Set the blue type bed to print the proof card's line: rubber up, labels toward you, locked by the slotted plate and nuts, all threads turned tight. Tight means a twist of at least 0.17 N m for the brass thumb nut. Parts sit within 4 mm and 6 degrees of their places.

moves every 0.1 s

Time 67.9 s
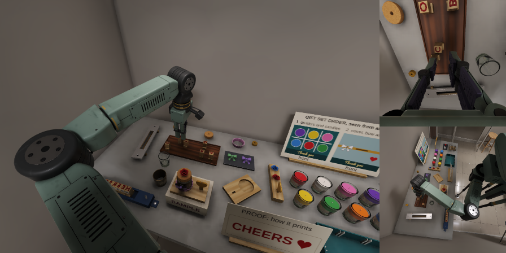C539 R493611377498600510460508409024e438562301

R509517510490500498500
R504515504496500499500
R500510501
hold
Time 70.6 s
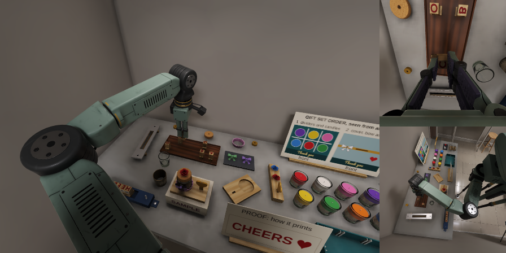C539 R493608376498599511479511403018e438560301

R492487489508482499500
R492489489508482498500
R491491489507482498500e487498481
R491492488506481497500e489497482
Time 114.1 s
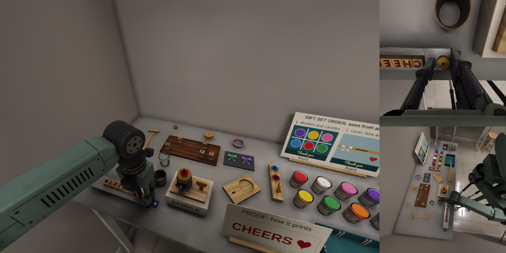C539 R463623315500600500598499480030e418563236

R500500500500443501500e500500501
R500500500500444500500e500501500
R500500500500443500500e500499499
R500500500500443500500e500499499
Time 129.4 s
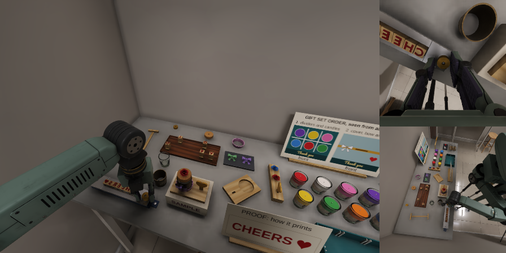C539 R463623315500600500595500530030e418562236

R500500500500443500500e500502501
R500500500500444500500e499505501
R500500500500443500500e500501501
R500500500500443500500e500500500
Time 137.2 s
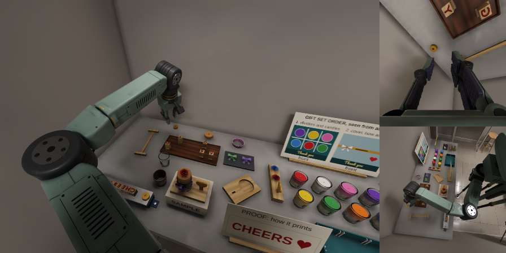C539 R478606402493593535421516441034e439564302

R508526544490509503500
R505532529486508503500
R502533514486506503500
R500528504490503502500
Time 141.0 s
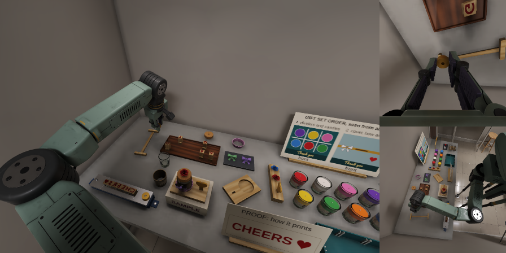C539 R462611391489593535447524419023e429567290

R478496474501482495500
R480497475501483495500
R480498475501482495500
R480498475501482495500
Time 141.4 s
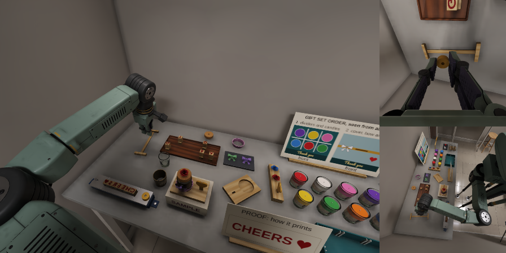C539 R454610381487593534471529409023e424567279

R480498475501483496500
R481498475501483496500
R480498475501482496500
R480498475501482496500e493504477
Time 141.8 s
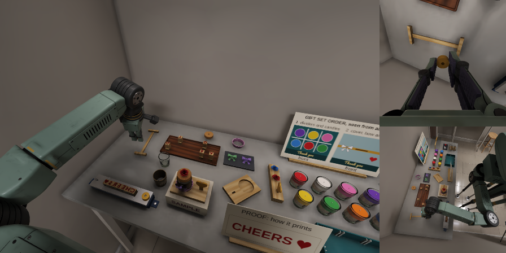C539 R445609370484593532497532405023e420567269

R480499475500482496500
R480499476500483496500
R479498474500483496500
R479498473500483496500
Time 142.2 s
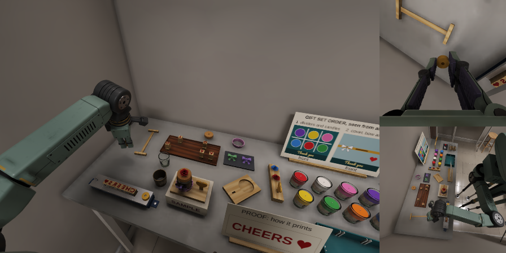C539 R438608361482594529519532407023e418568259

R478498472498482496500
R477498471496483496500
R476498470494484496500
R476499469492485496500
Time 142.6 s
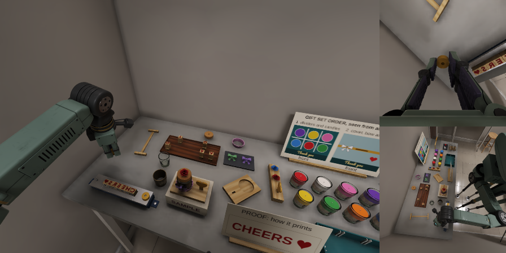C539 R427607348482596520546526415023e417567249

R476499469489487496500
R476499469487489496500e503484494
R480500473486493497500e505477498
R483500477486495497500e505479502
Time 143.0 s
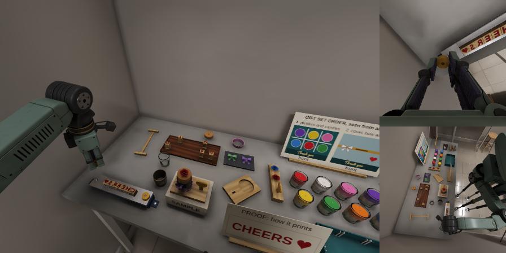C539 R418607335486599500560509421023e418561246

R490504486490498498500e503488504
R495508494494499499500e502493503
R499507498e501496501
hold
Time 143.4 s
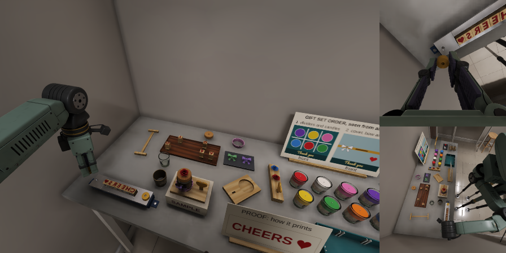C539 R415609331488599490562500422023e419557247

hold
hold
R500507501
R501514501
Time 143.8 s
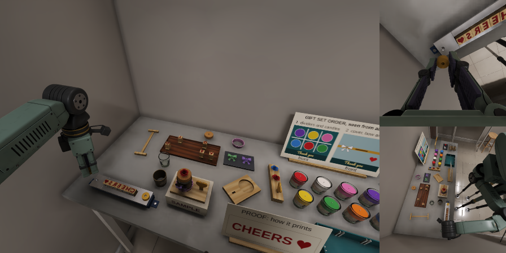C539 R415610331488599490562500422023e419558247

R501522501
R501524501
R501521500
R500514500
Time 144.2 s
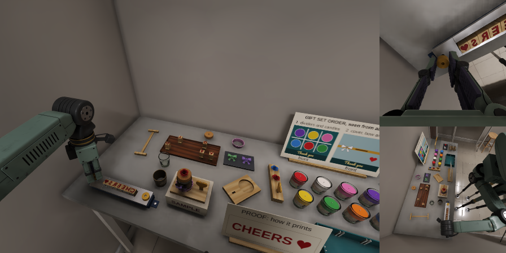C539 R416619331488599490562500422023e418562247

R500509500
R500508500
hold
hold
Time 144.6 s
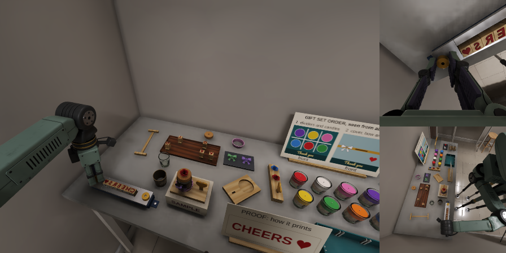C539 R415622331488599490562500422023e417563247

R500502500500500500510
R500502500500500500508
hold
hold
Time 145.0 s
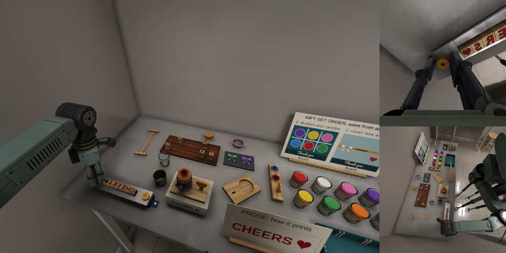C539 R416623331488599490562500422031e417564247

hold
hold
R499500500501500499500
R499500500503500497500
R499500499505500494500
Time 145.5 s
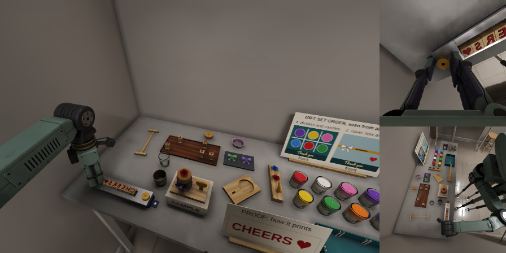C539 R415623331489599492562500422031e417564246

R499500499506500492500
R499500499506500492500
R499500500504500495500
R500501500502500497500
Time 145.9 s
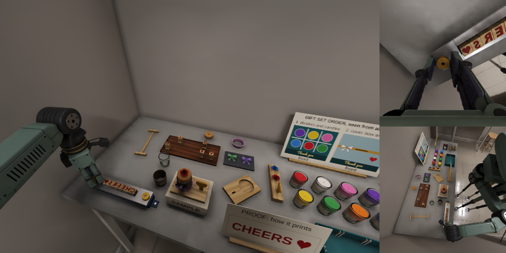C539 R415623331499600499562500422031e416568241

hold
R500500500500500500500
hold
hold
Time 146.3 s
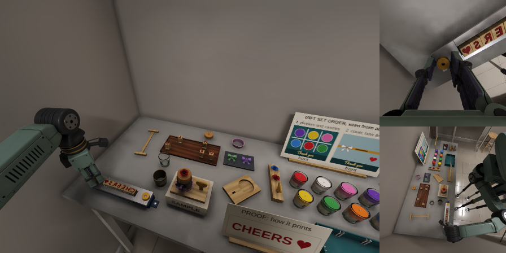C539 R415623331500600500562500422031e416569241

hold
R500500500500496500500
R500500500500478500500
R500500500500457500500
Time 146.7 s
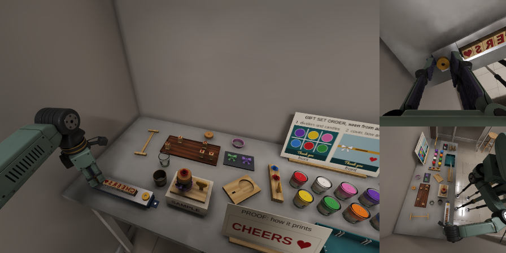C539 R415623331500600500577500436031e416568241

R500500500500445500500
R500500500500444500500
R500500500500443500500
R500500500500443500500
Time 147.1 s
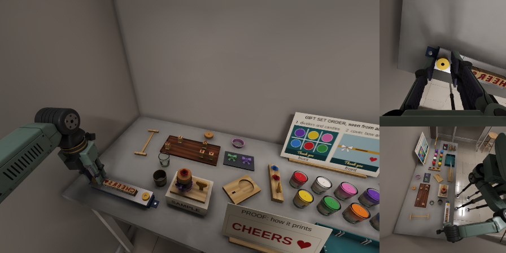C539 R415623331500600500599500511031e417564241

R500500500500443500500
R500500500500442500500
R500500500500442500500
R500500500500444500500
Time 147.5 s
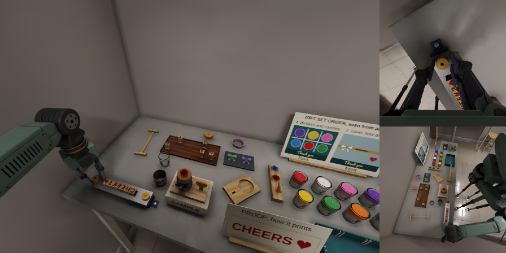C539 R415623331500600500559500581031e418560241

R500499500500442500500e502492500
R500500500500443500500
R500500499500443500500
R500500500500444500500
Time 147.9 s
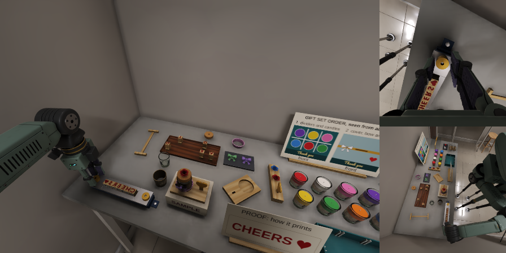C539 R415623331500600500481500598031e419556241

R500500500500443500500
R500500500500444500500e501498500
R500499500500444500500e499503499
R500500500500446500500
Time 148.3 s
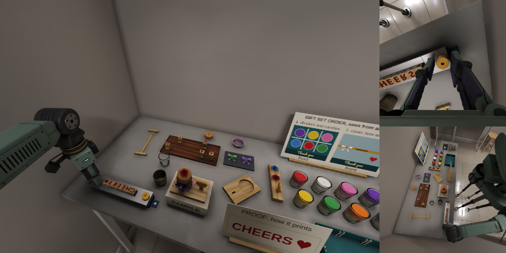C539 R415623331500600500417500555031e420554241

R500500500500465500500
R500500500500486500500
hold
R500500500500500500488
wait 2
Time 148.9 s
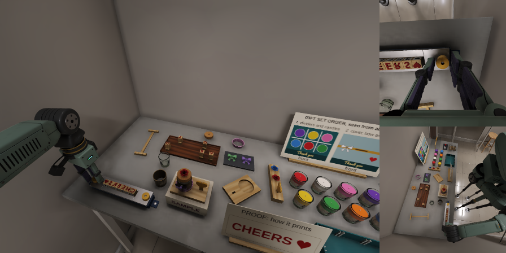C539 R415623331500600500407500536031e421552241

hold
hold
hold
hold
hold
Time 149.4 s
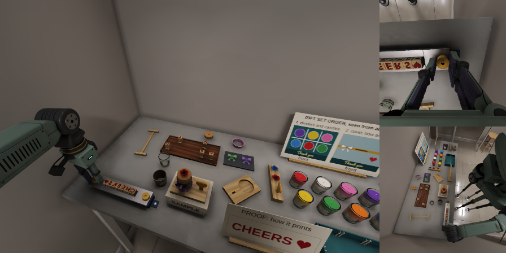C539 R415623331500600500407500536024e421552241

hold
R500500500500500500494
R500500500500504500500
R500500500500523500500
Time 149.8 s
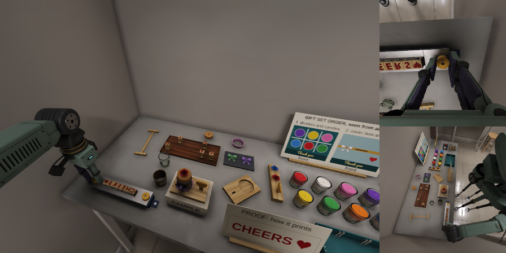C539 R415623331500600500407500538023e421552241

R500500500500543500500
R500500500500554500500
R499500500500556500500
R499500501500557500500e496515499
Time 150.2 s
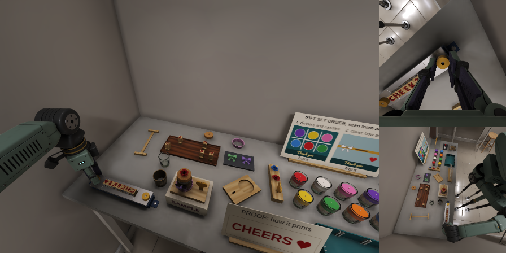C539 R415623331500600500453500588023e419556241

R499500501500557500500
R499500501500557500500
R499500501500557500500
R499500501500556500500
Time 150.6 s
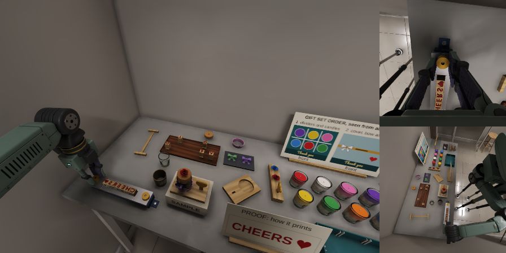C539 R415623331500600500522500597023e418561241

R500500501501556500500
R500500501501556500500
R500500501500556500500
R500500501500556500500
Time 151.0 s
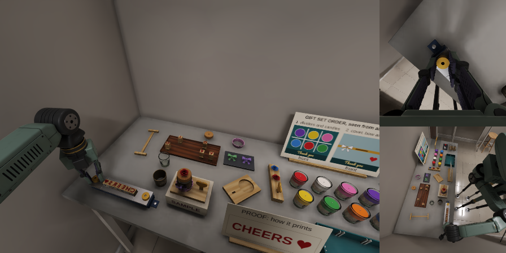C539 R415623331500600500590500543023e417565240

R500500501500557500500
R500500501500558500500
R500500501500558499500
R500500501500557499500
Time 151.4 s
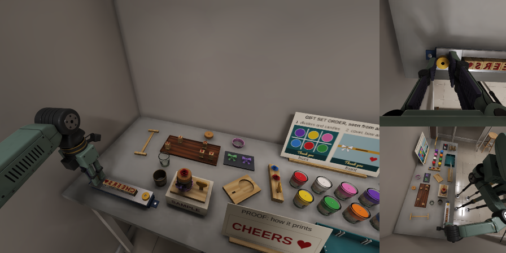C539 R415623331500600500593500464023e416568241

R500499501500557500500
R500499501501556500500
R500499501500556499500e499509500
R501499501500556500500
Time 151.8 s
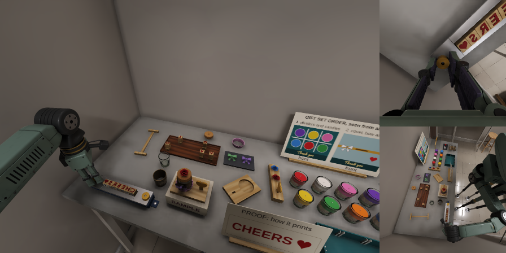C539 R415623331500600500546500411023e416571241

R501499501500556500500
R500499501500557500500
R500499501500556499500
R500499500500557500500
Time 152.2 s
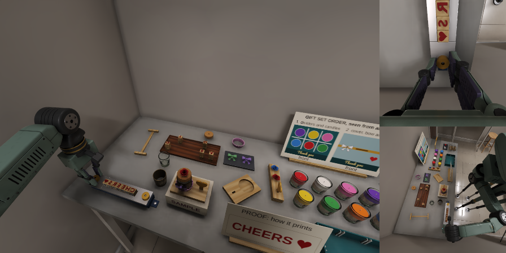C539 R415623331500600500459500409023e416573241

R500499500500556500500
R500499500500556500500
R500499500500553500500
R500499500500534500500
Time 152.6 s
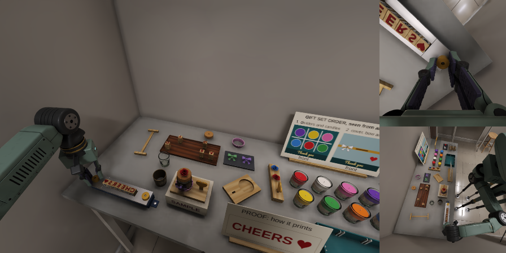C539 R415623331500600500410500457023e416575241

R500499500500513500500
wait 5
R500498500
hold
hold
R499498500500500500510
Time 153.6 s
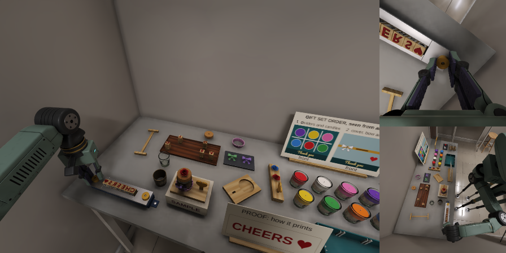C539 R415623331500600500403500476023e416575241

R499498500500500500507
R500499500
hold
R500501500500488500500
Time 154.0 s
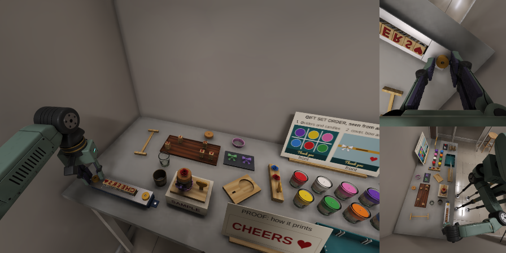C539 R415622331500600500403500476030e416575242

R500500500500467500500
R500500500500450500500
R500500500500443500500
R500500500500443500500e500499499
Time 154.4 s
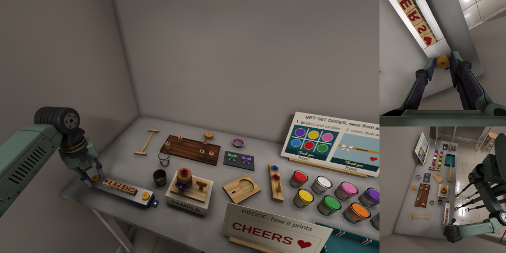C539 R415622331500600500434500425030e416573241

R500500500500444500500
R500501500500443500500
R500501500500442500500
R500500499500442500500
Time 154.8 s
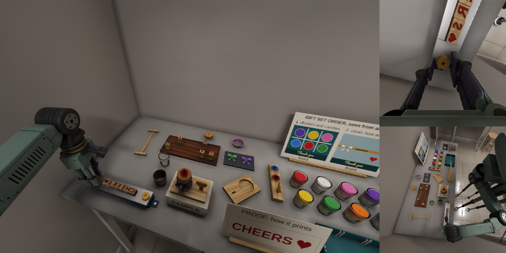C539 R415623331500600500510500401030e416573241

R500500499500444500500
R500500500500443500500
R500500500500443500500
R500500500500443500500
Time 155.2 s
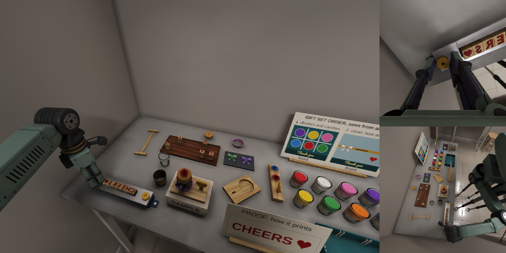C539 R415623331500600500579500438030e416570241

R500500500500442500500
R500500500500444501500
R500500500500442501500
R500500500500443500500e501495499
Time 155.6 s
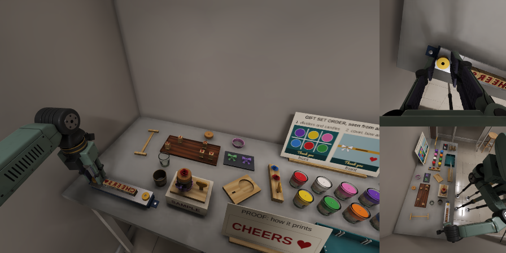C539 R415623331500600500599500515030e417566241

R500500500501442500500
R500500500500444500500
R500500500500444500500
R500500501500443500500
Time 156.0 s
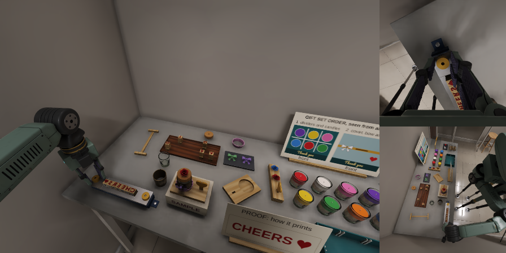C539 R415623331500600500556500583030e417563240

R500500500500443500500
R500500500500443500500
R500500499500442500500
R500500500500443500500e502491500
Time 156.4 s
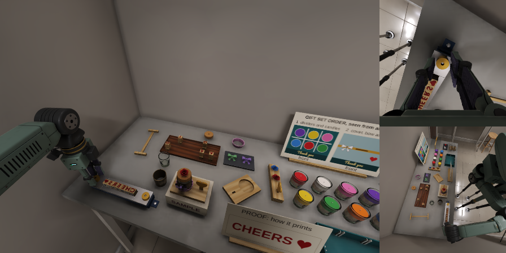C539 R415623331500600500488500599030e419558241

R500500500500444500500
R500500500500455500500
R500500500500477500500
hold
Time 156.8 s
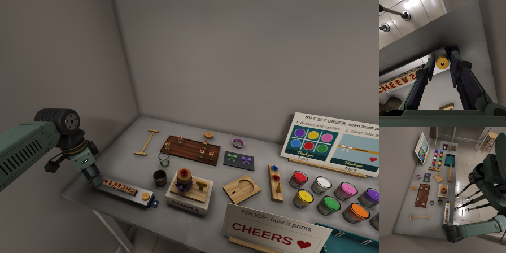C539 R415623331500600500426500567030e419555241

hold
R500500500500500500489
hold
hold
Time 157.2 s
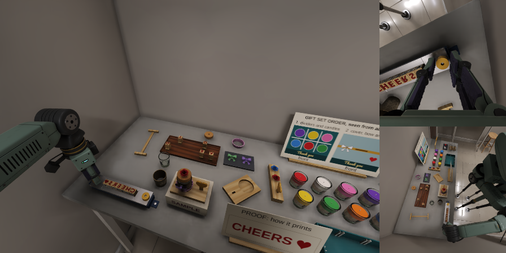C539 R415623331500600500425500567026e419555241

hold
hold
hold
R499500501500513500494
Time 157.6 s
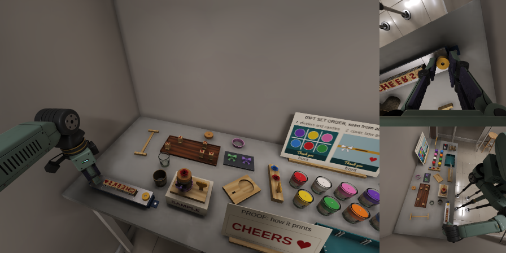C539 R415623331500600500426500567023e419555241

R499500501500534500500
R499500501501550500500
R500500500501556500500
R500500501500557500500
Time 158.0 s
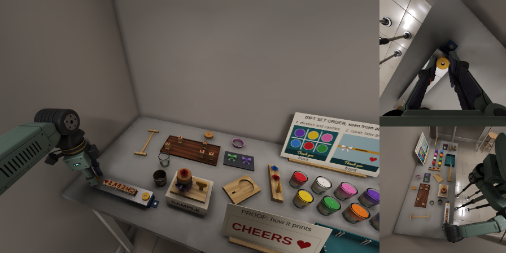C539 R415623331500600500476500597023e418559240

R500500501500559500500
R500500500501558500500e497514499
R500500500501557500500
R500500500500558500500
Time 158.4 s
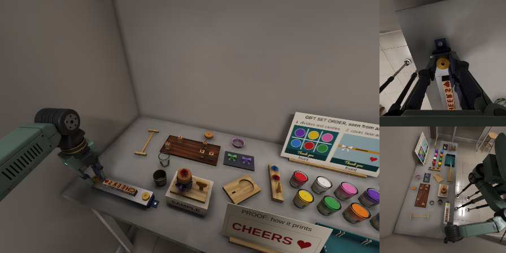C539 R415623331500600500556500583023e417563240

R500500500500557500500
R500500500500556499500
R500500500500556500500
R500500500500557500500
